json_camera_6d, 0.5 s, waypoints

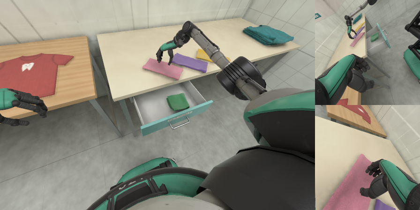R 44 -277 675, -6 56 83, -92 -35 17, 50, tips 15 15 125, 21 80 126, 4 79 125, -13 80 122, -27 82 109. L -410 43 345, 3 52 86, -80 53 -29, 35, tips 15 -22 124, 21 -72 125, 4 -72 125, -12 -72 122, -28 -75 109. Base. Head -23 49. Camera 1265, 6 -55 -83
{"right": {"position": [0.044, -0.277, 0.675], "rotation": [-0.379, 0.754, -0.537, -0.923, -0.345, 0.167], "gripper": 0.050, "thumb": [0.015, 0.015, 0.125], "index": [0.021, 0.080, 0.126], "middle": [0.004, 0.079, 0.125], "ring": [-0.013, 0.080, 0.122], "little": [-0.027, 0.082, 0.109]}, "left": {"position": [-0.410, 0.043, 0.345], "rotation": [0.605, 0.672, -0.428, -0.796, 0.531, -0.292], "gripper": 0.035, "thumb": [0.015, -0.022, 0.124], "index": [0.021, -0.072, 0.125], "middle": [0.004, -0.072, 0.125], "ring": [-0.012, -0.072, 0.122], "little": [-0.028, -0.075, 0.109]}, "base": [0.000, 0.000, 0.000], "head": [-0.400, 0.849]}

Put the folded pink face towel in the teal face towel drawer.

{"right": {"position": [0.038, -0.283, 0.687], "rotation": [-0.399, 0.750, -0.527, -0.915, -0.361, 0.180], "gripper": 0.050, "thumb": [0.015, 0.015, 0.125], "index": [0.021, 0.080, 0.125], "middle": [0.004, 0.079, 0.125], "ring": [-0.013, 0.080, 0.122], "little": [-0.027, 0.082, 0.109]}, "left": {"position": [-0.410, 0.043, 0.345], "rotation": [0.605, 0.671, -0.428, -0.796, 0.531, -0.291], "gripper": 0.035, "thumb": [0.015, -0.022, 0.124], "index": [0.021, -0.072, 0.125], "middle": [0.004, -0.073, 0.125], "ring": [-0.012, -0.072, 0.121], "little": [-0.027, -0.075, 0.109]}, "base": [0.000, 0.000, 0.000], "head": [-0.399, 0.849]}
